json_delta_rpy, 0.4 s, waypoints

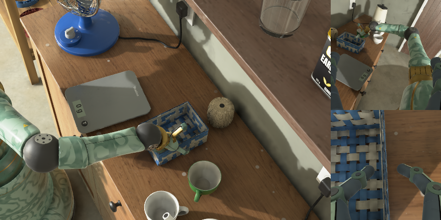R 484 -464 859, 64 1 -77, 2 -100 0, 21, tips 0 -16 96, 0 16 97. L 235 53 1193, 18 -97 -15, -94 -21 26, 83, tips 0 50 96, 0 -49 97. Camera 70 -1028 2046, 30 48 -83, 87 -50 2

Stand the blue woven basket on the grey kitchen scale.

{"right": {"position": {"x": 0.4, "y": -0.4, "z": -3.8}, "grip": 0.14, "thumb": {"thumb_x": 0.0, "thumb_y": 5.0, "thumb_z": 0.0}, "index": {"index_x": 0.0, "index_y": -5.0, "index_z": 0.0}}, "left": {"position": {"x": 0.1, "y": 0.1, "z": -0.2}}}
